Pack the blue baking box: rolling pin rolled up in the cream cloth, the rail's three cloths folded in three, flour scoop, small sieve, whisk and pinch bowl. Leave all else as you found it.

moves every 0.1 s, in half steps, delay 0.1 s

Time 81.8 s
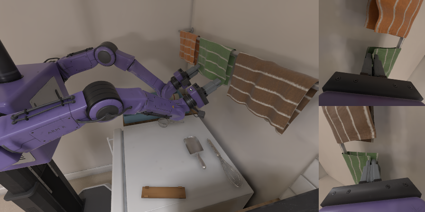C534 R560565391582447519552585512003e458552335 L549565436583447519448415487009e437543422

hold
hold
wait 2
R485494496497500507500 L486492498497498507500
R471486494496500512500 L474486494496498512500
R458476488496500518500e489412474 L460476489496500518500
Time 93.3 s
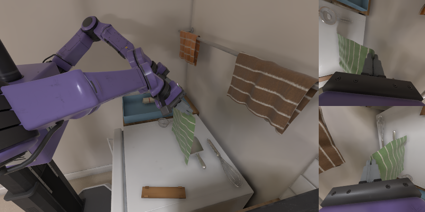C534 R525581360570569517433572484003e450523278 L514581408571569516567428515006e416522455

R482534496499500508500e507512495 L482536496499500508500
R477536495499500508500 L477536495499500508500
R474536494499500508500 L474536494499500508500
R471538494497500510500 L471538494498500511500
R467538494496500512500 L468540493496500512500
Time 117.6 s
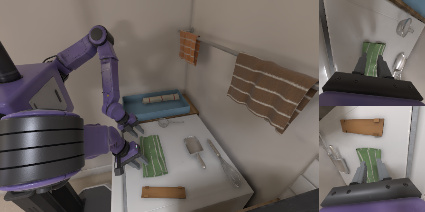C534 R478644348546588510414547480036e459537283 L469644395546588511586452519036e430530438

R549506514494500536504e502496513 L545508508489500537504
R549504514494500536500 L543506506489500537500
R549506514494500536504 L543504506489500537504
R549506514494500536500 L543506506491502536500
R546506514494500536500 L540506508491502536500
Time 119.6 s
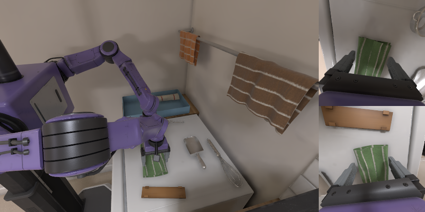C534 R489648354492600498403492477094e464545292 L480648393492600498597508522094e435547445

R488514501497500517500 L493514493496500515500
R493520500 L495520496
R497526500 L497528500e504526499
R497530500 L497532500
R497528500 L497530500
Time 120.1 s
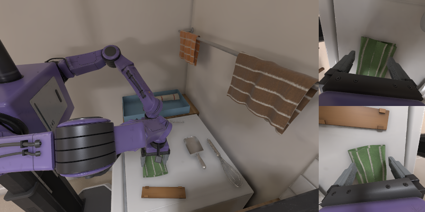C534 R488651354483598497404483478094e465549294 L479652392484599496596517522094e436552443

R497522500 L497524500
R494514499 L494516499
R492508499 L492508499
R488502496 L486502498
R482500496 L482500496
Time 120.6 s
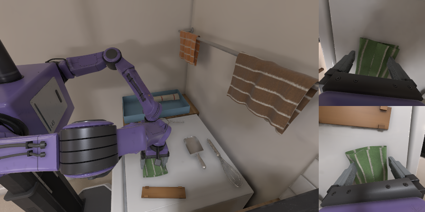C534 R487655354483598497404483478094e466551295 L478656392484599496596517522094e437555443

R479500495e498496487 L479500495
R475500496 L475500493
R474500494 L474498494
R471500494 L471498494
R473500492 L472500495
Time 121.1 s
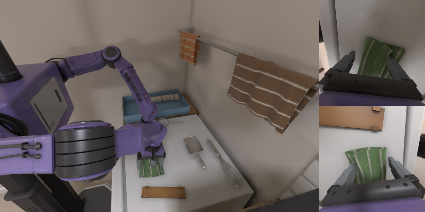C534 R482655353483599497404483478094e466550293 L474655391484599496596517522094e436553444

R474498494 L472500495
R474498494 L474500494
R477498495 L477498495
R477498495 L477498495
R477498495 L478496493e496494508
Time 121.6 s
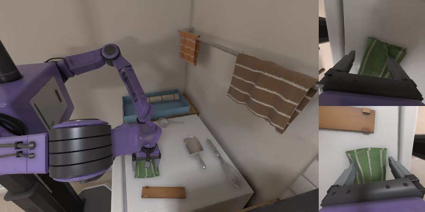C534 R477655351483599497404483478094e465548292 L469655390484599496596517522094e436551444

R477496495 L477496495
R477496495 L477496495
R477494495 L477494495
R477494495 L477494495
R477492495 L477492495
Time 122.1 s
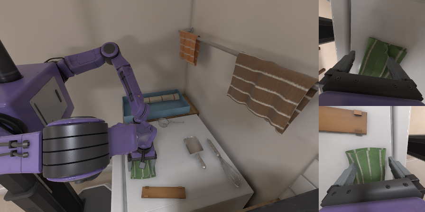C534 R473654350483599497404483478094e464546291 L464655389484599496596517522094e435549445

R477492495e496492491 L477490495
R477490495e496492491 L477488495
R477488495e495490489 L477486495
R477482495e494486487 L477482495
R479478495 L478476496
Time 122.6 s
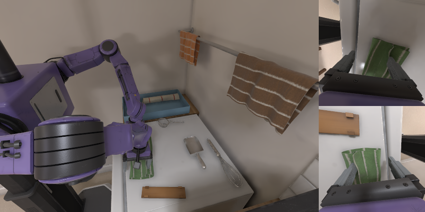C534 R468652349483599497404483478094e463544289 L460652388484599496596517522094e434546446

R479470495 L479468495
R480466497 L479464495
R486472498 L488472496
L492484499
hold
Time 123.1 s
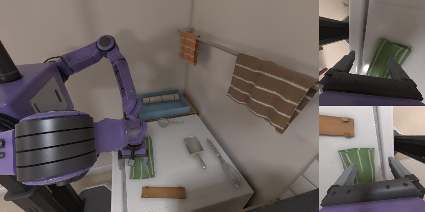C534 R464647349483599497404483478094e461540287 L456647387484599496596517522094e432541447

hold
hold
R524500503500500497479 L527500508500500497479
R549500507501500494460 L553502516501500494460e505518504
R567502511501500492466 L573502524503500493469
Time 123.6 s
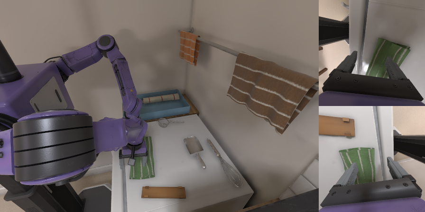C534 R466646349484599497404484478071e461539287 L457646387484599496596516522068e432541447

R572504512501500492476 L579504525501500492478
R569506510503500490500 L573506524501500492500
R560506509503500490479e506516505 L565508520503500490479
R547508508502500489500e506514505 L550508516503500490500
R536508506502500489500 L540508511503500490500
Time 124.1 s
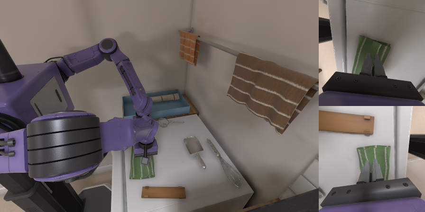C534 R479647351489599498403489477010e462541289 L472647392490599498597511522010e433545447

R526512506 L527510508501500492500
R517516503501500494500 L519516506500500493497
R511520502 L512520504501500494500
R508524501502500496496 L508526501
R507530503502500496500 L507530500500500497500
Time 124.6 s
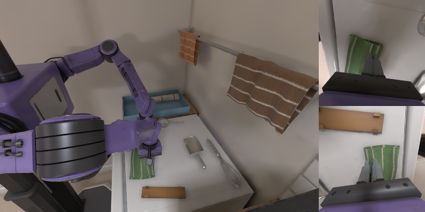C534 R484650352494600499403494477006e463544290 L477650393494600499597506522005e434546445

R506536501502500496495 L506536501500500497495e506526498
R506540501 L504538502
R503538500500500497500 L502540503500500497500
R501528502 L501530502500500497500
R500516500 L501516502500500497500
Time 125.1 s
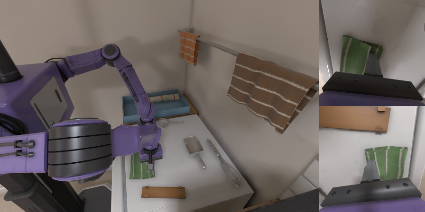C534 R485657352496600500403496477000e465547292 L478657393496600499597504522000e436551444

L500506500
hold
hold
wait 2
R497502500500500500510 L496502498500500500510
R494502499500500500512 L493504497498500501512
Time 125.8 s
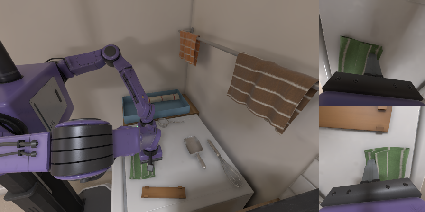C534 R485659352496600500403496477000e465548293 L478659394497600499598503522000e436552444

R493502497498500501500 L493504497500500503500
R492500499500500503506 L492504499500500503506
R492500499 L490502497500500503500
R492500499500500503506 L489502498500500503506
R490500497 L488502496498500504500
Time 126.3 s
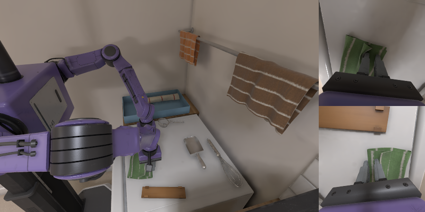C534 R483659352496600500403496477018e465548293 L477658393496600499597504522018e436551444

R490500497500500503506 L489504498498500504506
R490500497500500503500 L489502498
R492500499500500503506 L489502498500500503506
R492500499 L489502498
R492498499498500501506 L489504498500500503506
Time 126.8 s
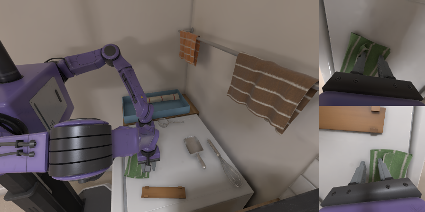C534 R481659351494600499403494477036e465548292 L475658393495600499597505522037e436551444

R492498499 L488502496
R492498499500500500506 L488504496500500503506
R492500499 L488502496
R490500497500500500506 L489504498500500503505
R490500497 L489502498
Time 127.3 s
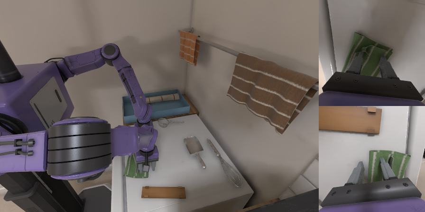C534 R480658351494600499403493477048e465547292 L473658392494600499597506522049e436550444

R492500499500500500506 L489504498498500501506
R492500499 L489502498
R492500499500500500506 L489504498498500501506
R490500497e500502493 L489502498
R490500497500500500506 L489504498500500503506
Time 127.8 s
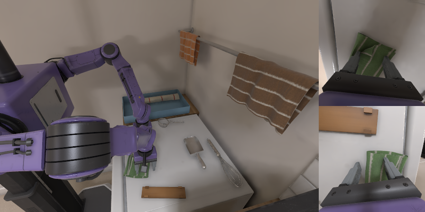C534 R478658350494600499403494477066e464546292 L471658392494600498597506522066e436549444

R490498497 L489502498
R492498499 L489504498
hold
R496500501
hold
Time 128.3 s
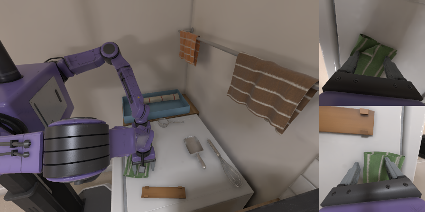C534 R476658350494600499403494477072e464546291 L470658391494600499597506522072e435549444

hold
hold
R500482500 L496492501
R500466500 L494480502e494492512
R500452500 L497470502e490484514
R502448499499500498497 L498464504e490482514
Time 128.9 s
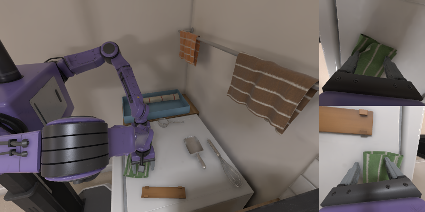C534 R476656350494600499403494477072e464545290 L469657391494600499597507522072e435548444

R506446498502500489500 L500462503e489478513
R514446492505500477500 L497464502e491480509
R523448484507500465500 L498474501e493486507
R530448476508500460496
R539448468510500459500
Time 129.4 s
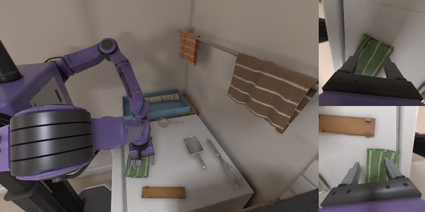C534 R478646349504600501403504478069e460536286 L469650392493600498597507522072e433544447

R547446459510500459500e459458446 L500498500
R553446450510500459500e457470432
R559446441510500459495
R566446434510500459500
R565450432508500460500
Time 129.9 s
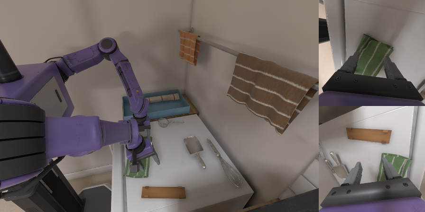C534 R487635340532594508408533479060e452528275 L469650392493600498597507522072e433544447

R549464451506500471500
R526480472
hold
hold
hold
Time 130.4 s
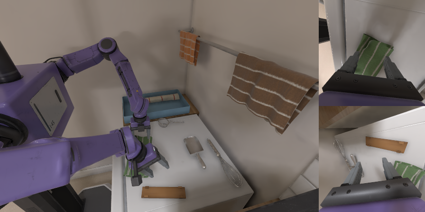C534 R496629331548587512415550481060e445528264 L469650392493600498597507522072e433544447

R500500500
hold
Le501476477
Le501456453
L500500500e498442435
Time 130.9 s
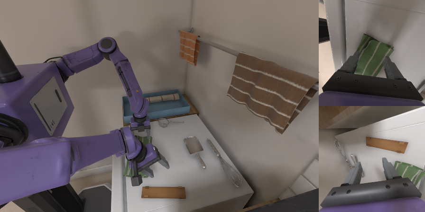C534 R496628331549587512416550480060e445528264 L469650392493600498597507522072e433543447

Le495442427
Le495454437
L501498502
hold
hold
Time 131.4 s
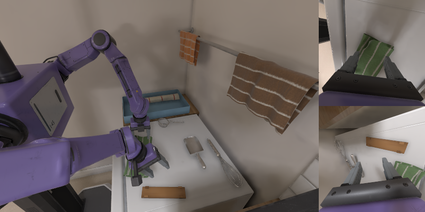C534 R496628331549587512416550480060e445528264 L469650392493600498597507522072e433534435

L501500502
hold
hold
L500500500499516498500
L501502502499530498497
L500502503499544498500
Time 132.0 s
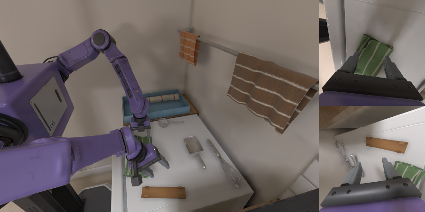C534 R496629331549587512416550480060e445528264 L469650392493600498598507520072e432533434

L500504503499548498500
L501502502499550498500
L500502500499550498496
L500502500499552498500
L501504502499552498500
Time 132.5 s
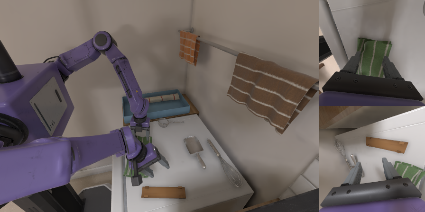C534 R496629331549587512416550480060e445528264 L469650392494600499599506489065e433536437

L501504502499550498500
L501504502499550498497
L501502502498550497500
L501502502498552497500e501516522
L501502502499552498500
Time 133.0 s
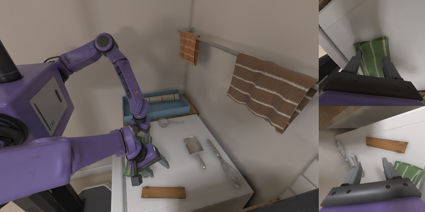C534 R496629331549587512416550480060e445528264 L469651393495600500589504455062e433538440

L501502502499550498497
L501502502499550498500
L501502502499550498500
L500504500499550498500
L501504502499550498496
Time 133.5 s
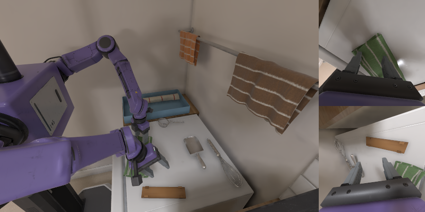C534 R496629331549587512416550480060e445528264 L470651393497600501568503427059e433541443

L501504502499550498500e499520520
L501502502498552497500
L501502502498552497500
L501502502498552497497
L500502500499550498500
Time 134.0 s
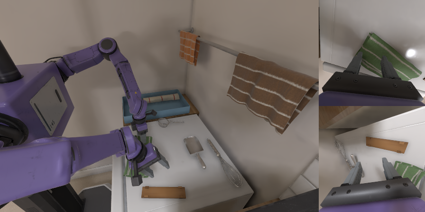C534 R496629331549587512416550480060e445528264 L470652393498600500538501408055e433544447

L500504500499550498500
L500502500499550498500
L501502502499548498500
L500502503499534498500
L498502501500520500497
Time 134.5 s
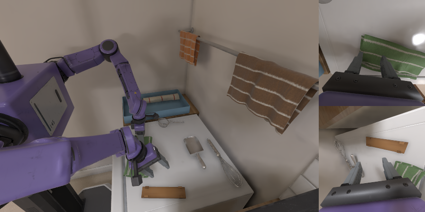C534 R496629331549587512416550480060e445528264 L470652393500600500504500400052e433547449

L500500500500508500497
L500500500
hold
L500500500
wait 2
L500508500
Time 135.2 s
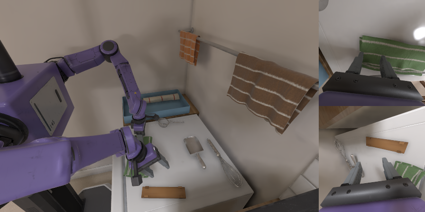C534 R496629331549587512416550480060e445528264 L470653393500600500496500400049e433548450

L500516500
L500524500e504518499
L500526500e504522502
L500528500e506524498
L500526500
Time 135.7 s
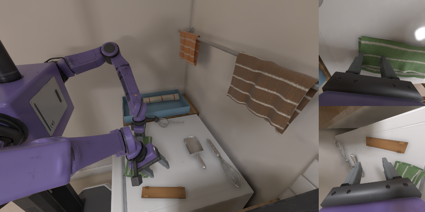C534 R496629331549587512416550480060e445528264 L470656393500600500496500400049e434550450

hold
L497510500
hold
hold
L500504500
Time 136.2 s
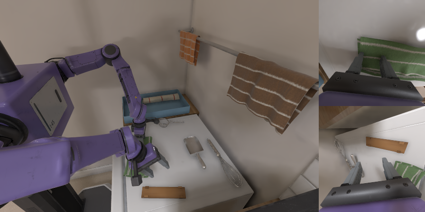C534 R496628331549587512416550480060e445528264 L470659393500600500496500400049e434552449

hold
L500504500500500500496
hold
hold
hold
L500504500498500501495
